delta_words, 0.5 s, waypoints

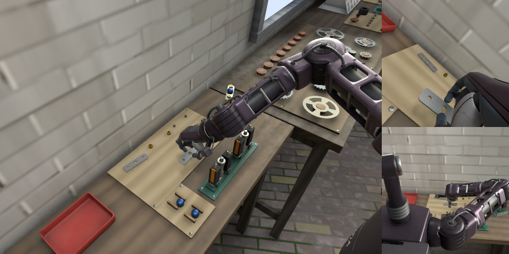R 1 592 490, -3 100 -2, -80 -1 60, 11, tips 14 22 91, 15 54 92, 5 38 53, -8 35 48, -18 34 43. Base. Camera 1536, 0 70 71, 100 -1 0

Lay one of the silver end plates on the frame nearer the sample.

R right 136 up 38 away 59 tipnear 3 cw 1 tipleft 1 close 11t500503498i500495498m500500501r500501499l500500500 B500500500
